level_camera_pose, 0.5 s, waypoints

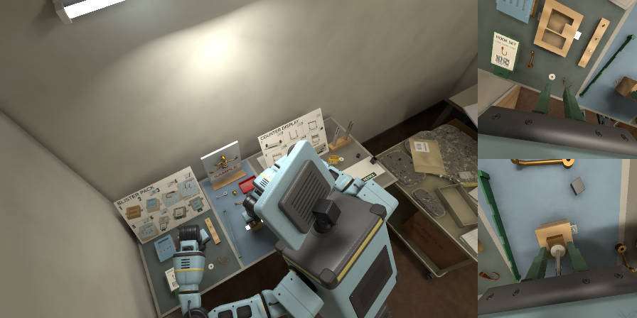R -55 1317 501, 0 100 1, 89 0 46, 38. L -304 1203 334, -1 100 0, 80 1 60, 24. Base. Camera 1394, -9 82 56, 99 11 0
R486829375500600501589500546038 L424801333499600500580501560024 B500500500

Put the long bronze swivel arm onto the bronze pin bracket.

R485813381499600501581500559038
